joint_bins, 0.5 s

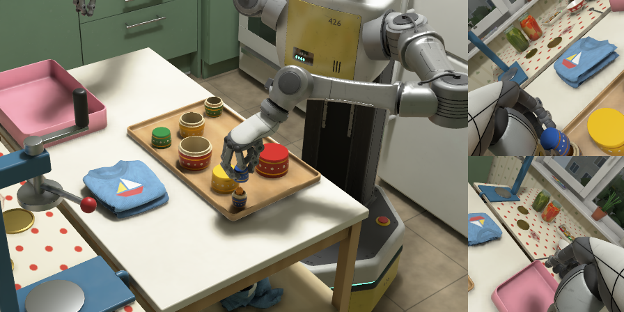R joints 24 129 -4 120 114 -58 33, 494 -443 315, 0 0 -100, 100 0 0, 104, tips 9 -10 133, 25 112 135, 7 113 135, -11 113 131. L joints 84 58 -74 117 66 -62 55, 657 86 107, 0 0 -100, -87 50 0, 23, tips 15 -30 134, 26 -71 136, 7 -68 135, -11 -47 60. Torso joints 494. Camera 1885 823 1127, -70 -43 -57, -54 84 3

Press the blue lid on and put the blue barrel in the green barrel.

128 128 128 128 128 128 128 255 128 128 128 128 128 128 128 128 128 128 128 128 128 128 128 128 127 128 129 21 128 127 127 128 128 128 128 128 128 128 128 128 128
